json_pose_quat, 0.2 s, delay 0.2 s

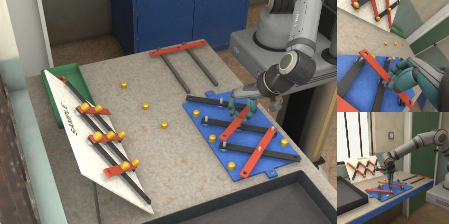R 383 319 53, 0 0 -100, 57 -82 0, 14, tips 14 25 104, 20 52 105, 5 51 105. Base. Camera 907 1035 830, -31 -68 -66, -92 40 2
{"arm": {"position": [0.383, 0.319, 0.053], "rotation": [0.001, 0.954, 0.299, 0.002], "gripper": 0.014, "thumb": [0.014, 0.025, 0.104], "index": [0.020, 0.052, 0.105], "middle": [0.005, 0.051, 0.105]}, "base": [0.000, 0.000, 0.000]}

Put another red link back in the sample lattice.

{"arm": {"position": [0.384, 0.317, 0.048], "rotation": [0.006, 0.949, 0.316, -0.013], "gripper": 0.000, "thumb": [0.016, 0.045, 0.097], "index": [0.018, 0.041, 0.101], "middle": [0.005, 0.042, 0.101]}}
